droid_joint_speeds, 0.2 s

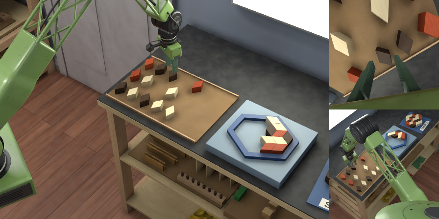R joints -17 50 100 -5 28 20, 861 232 63, 4 -3 -100, -3 100 -3, 45. Torso joints 708. Base. Camera 122 -1264 1485, 30 64 -70, 89 -46 -4

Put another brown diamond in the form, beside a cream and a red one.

[-0.01, 0.01, 0.00, 0.00, 0.00, 0.01, 0.57, 0.000, 0.000, 0.000, 0.00]
